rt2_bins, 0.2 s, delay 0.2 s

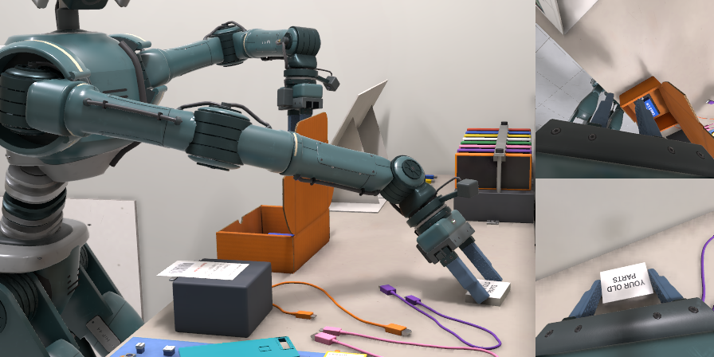R 744 -190 17, 62 -22 -75, -31 -95 2, 79. L 412 216 173, -3 -18 -98, 55 -83 14, 39. Base. Camera 616 -1458 432, -16 97 -19, 99 15 -3

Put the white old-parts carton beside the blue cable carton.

0 120 124 156 128 128 128 78 128 128 128 128 128 128 175 128 128 128
